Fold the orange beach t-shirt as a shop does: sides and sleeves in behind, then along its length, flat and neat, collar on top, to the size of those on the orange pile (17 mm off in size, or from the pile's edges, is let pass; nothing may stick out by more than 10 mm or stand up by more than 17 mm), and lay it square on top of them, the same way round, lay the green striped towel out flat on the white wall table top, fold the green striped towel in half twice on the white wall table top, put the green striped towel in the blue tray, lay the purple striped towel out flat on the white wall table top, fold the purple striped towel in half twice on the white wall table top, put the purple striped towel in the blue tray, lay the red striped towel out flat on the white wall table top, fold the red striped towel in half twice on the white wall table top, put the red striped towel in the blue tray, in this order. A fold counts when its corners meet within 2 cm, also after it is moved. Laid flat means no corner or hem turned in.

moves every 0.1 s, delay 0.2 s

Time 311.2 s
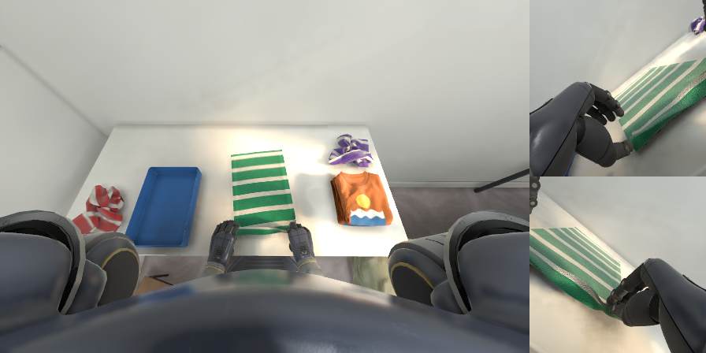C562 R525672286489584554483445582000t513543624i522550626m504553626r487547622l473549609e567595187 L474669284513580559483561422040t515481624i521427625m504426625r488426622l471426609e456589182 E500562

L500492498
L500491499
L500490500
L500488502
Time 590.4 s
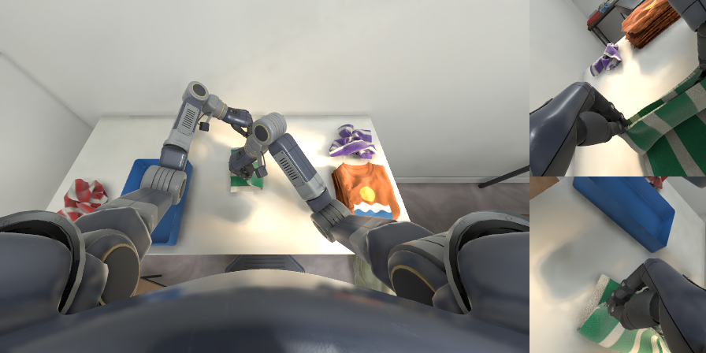C562 R485638326517598500402517500000t515540624i522548625m506552626r488547622l472549610e548621282 L484639372521598500402521500000t513452624i521448626m503450627r487453622l472451609e435605301 E500562

R492505499500499497500 L489504499500499497500
R489507499501499496500 L486506499500499495500
R487509499501499496500 L484508499500499495500
R486510499500498496500t505535481 L483509499500498495500
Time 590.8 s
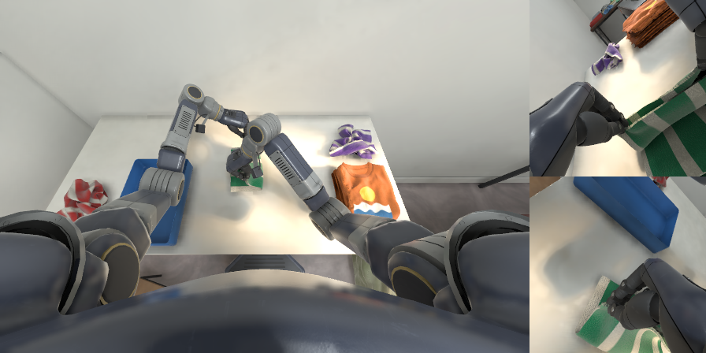C562 R483640326520598500402520499000t515540624i522548625m506552626r488547622l472549610e547620283 L480640372524597500403524499000t513452624i521448626m503450627r487453622l472451609e434606300 E500562

R486511498500498495500 L484510500500498494500
R487513498501498495500 L484512500500498494500
R488513499501498494500 L485513499501498494500
R488514498500498494500 L487514499501498494500
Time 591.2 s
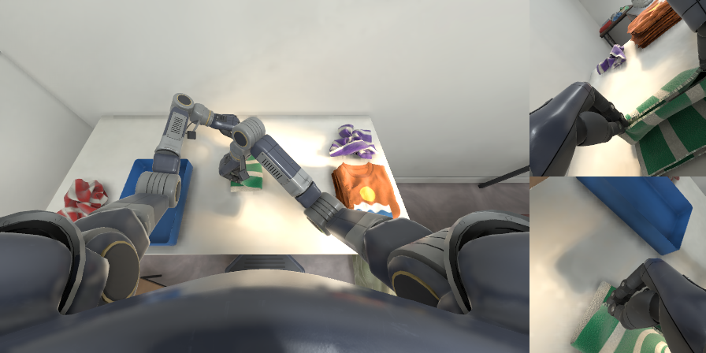C562 R477645326528596501404528496000t515541624i522548625m506552626r488547622l472549610e543618286 L473645372533595501405533497000t513452624i521448626m503450627r487453622l472451609e432607299 E500562

R489515498500498495500 L487515500500498495500
R490515499501499495500 L488514500500498495500
R491514499501499495500 L490514500501499495500
R493513498501500496500 L492513500501500496500
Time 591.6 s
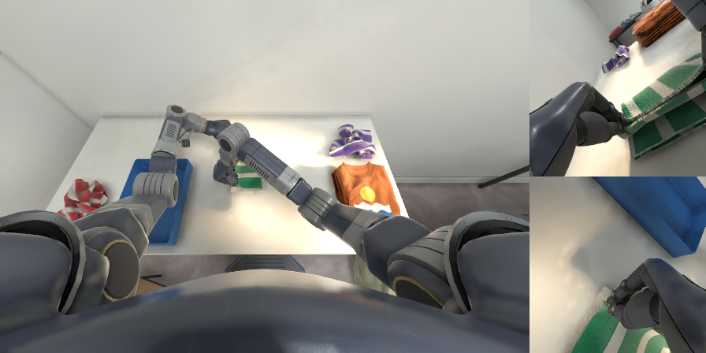C562 R472651326536593502407536493000t515541624i522549625m506552626r488547622l472549610e539616288 L467651372541591503409541494000t513452624i521448626m503450627r487453622l472451609e431607298 E500562

R495510499501500497500 L494510499500500497500
R497507499500500498500 L496506499500500498500
R499504499
hold
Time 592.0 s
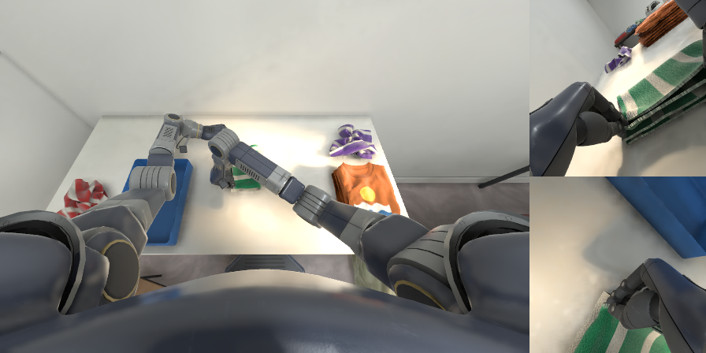C562 R469657326542591503409542493000t515541624i522549625m506552626r488547622l472549610e535614290 L464657373546589503412546494000t513452624i521448626m503450627r487453622l472451609e430603301 E500562

hold
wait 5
Rt504530484i497482491m499489494r500502500l500501500 Lt506468483i498521490m502511493r500498500l500498500
Rt502513493i499496497m499500497r499510501l499505500 Lt504488494i499505498m501501497r500492500l499492501
Rt500493500i500513501m499510499r500515500l499516501 Lt503510499i500492499m501490498r499483500l499486501
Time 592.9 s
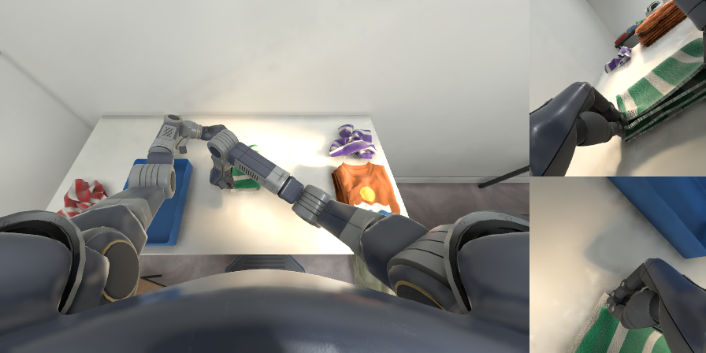C562 R468657326542591503409542493000t515541624i522549625m505552626r488547622l472550610e535613290 L463657373546588503412547494000t513452624i521448626m503450627r487453622l472451609e430602302 E500562

Rt500484501i500517501m500514499r500515500l500518500 Lt503516501i500488500m501486499r500487500l500486500
Rt500482502i499517500m500514500r501508499 L502499498t503524501i500482500m500487500r501492499
Rt500489501i499509499m500508500r500507500l501506499 Lt502518501i499490499m501491500r501494500l501493499
Rt500497500i499502499m500502500 Lt500507500i500497499m500497500
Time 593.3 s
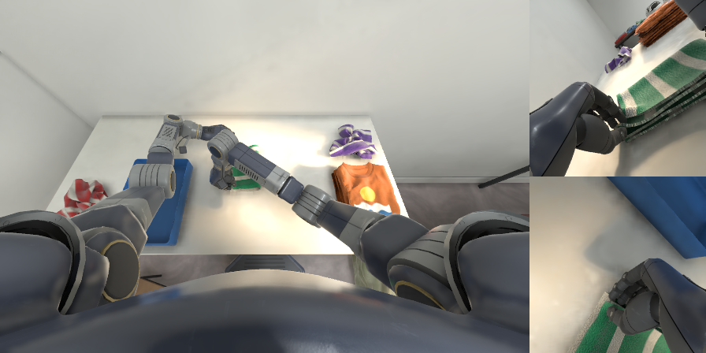C562 R468657326542591503410542493016t515532624i522563626m504563625r487562622l472566610e535613290 L463657373546588503412547494010t515463624i521438626m504438625r487438622l471436610e430602302 E500562

Ri500499500 Lt499500500i500502500m500501500
L500499498
R500499499 L499498498m500501500
R498498499 L498498499t500496500i500502500r500505500l500505500
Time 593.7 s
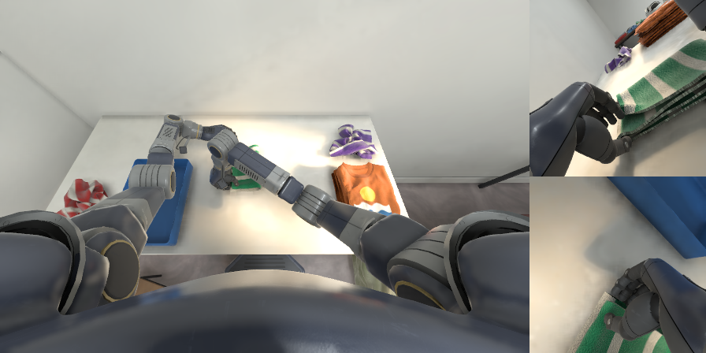C562 R468657326542591503410542493027t515526624i521568625m504567625r487567622l473570609e535613290 L464657373547588503412547494026t515474624i521433625m504433625r488433622l472431609e430602302 E500562

R497498499 L497498499t500499500i500501500r499500500l501500500
R496498499 L496497498r500499500l500499500
R495497499 L495497498i500499500
R493496498 L494497498t500501500l500499500
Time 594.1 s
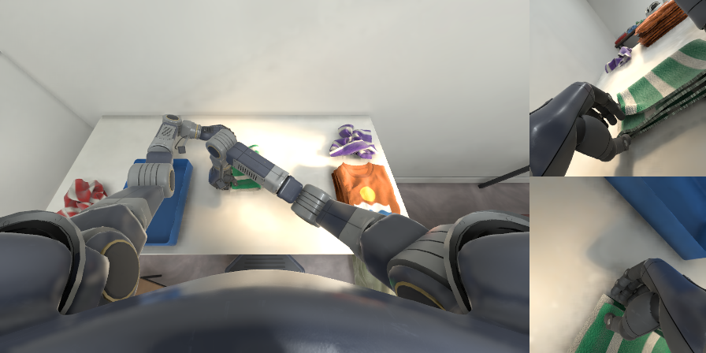C562 R467657326542591503410542493027t515526624i521568626m504567625r487568622l473570609e534613290 L462657373547588503412547494022t515472624i521434626m504434625r487435622l473433609e429601303 E500562

R492495498 L493495499
R492493498 L492495499
R492490498 L491494498
R493487497 L490493498
